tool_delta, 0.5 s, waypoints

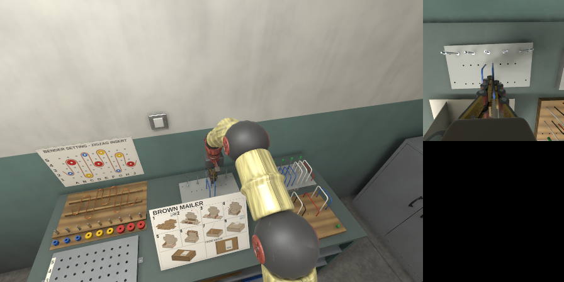R 12 882 674, 0 100 -1, 97 0 26, 3. Base. Camera 1897, 0 67 74, 100 0 0

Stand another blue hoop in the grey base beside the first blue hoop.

R494500510500501500497 B500500500
